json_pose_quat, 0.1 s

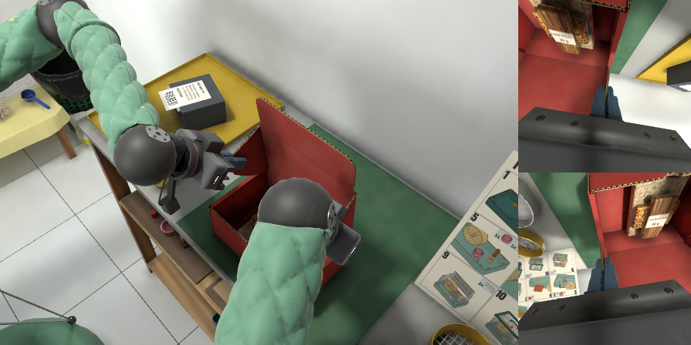R 689 -518 170, 51 5 -86, -12 99 -1, 2. L 677 -293 169, 78 -2 -63, 3 100 1, 2. Base. Camera 374 -704 750, 42 48 -77, 75 -66 -1
{"right": {"position": [0.689, -0.518, 0.170], "rotation": [0.268, -0.061, 0.961, 0.010], "gripper": 0.002}, "left": {"position": [0.677, -0.293, 0.169], "rotation": [0.430, 0.019, 0.903, -0.002], "gripper": 0.002}, "base": [0.000, 0.000, 0.000]}

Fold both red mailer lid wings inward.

{"right": {"position": [0.684, -0.510, 0.167], "rotation": [0.288, 0.004, 0.957, 0.005], "gripper": 0.000}, "left": {"position": [0.672, -0.302, 0.165], "rotation": [0.446, -0.040, 0.894, 0.012], "gripper": 0.000}}
